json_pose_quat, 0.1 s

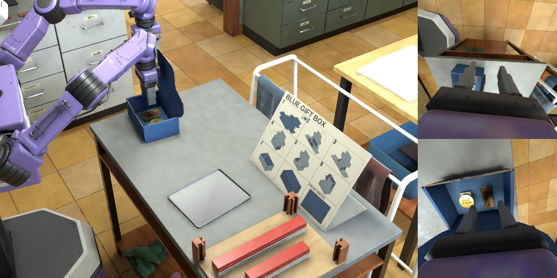R 533 42 95, 0 0 -100, -8 100 0, 47. L 580 193 165, -1 -2 -100, 100 7 -1, 49. Base. Camera 204 -1449 1140, 27 73 -63, 93 -35 -1
{"right": {"position": [0.533, 0.042, 0.095], "rotation": [0.002, -0.042, 0.999, 0.001], "gripper": 0.047}, "left": {"position": [0.580, 0.193, 0.165], "rotation": [0.004, 0.682, 0.731, -0.009], "gripper": 0.049}, "base": [0.000, 0.000, 0.000]}

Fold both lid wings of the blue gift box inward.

{"right": {"position": [0.526, -0.008, 0.128], "rotation": [-0.003, -0.153, 0.988, 0.000]}}
